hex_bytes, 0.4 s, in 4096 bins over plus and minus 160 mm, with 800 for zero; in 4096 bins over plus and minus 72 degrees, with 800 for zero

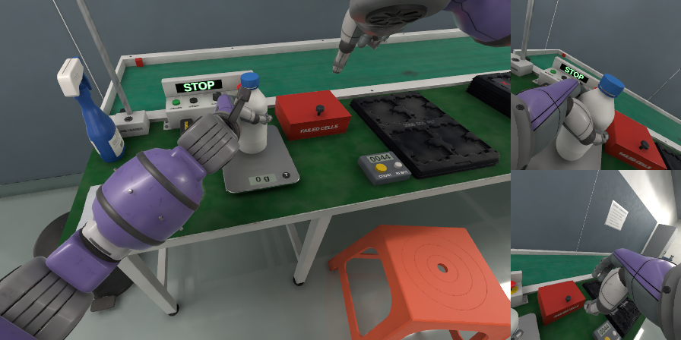R 150 151 405, -2 88 47, 58 -37 72, 50, tips 15 14 124, 24 79 125, 6 79 125, -10 40 66. L 3 307 471, 68 45 58, 64 2 -77, 49, tips 16 -13 124, 21 -75 125, 4 -80 125, -13 -83 121. Camera 428, 0 73 69, 100 0 0

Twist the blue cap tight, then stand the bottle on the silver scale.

7C382E8037EF81E7EC79E8008008008008008008008008008008008007CD80181B800800800A4F800800800800800800800800800800800800
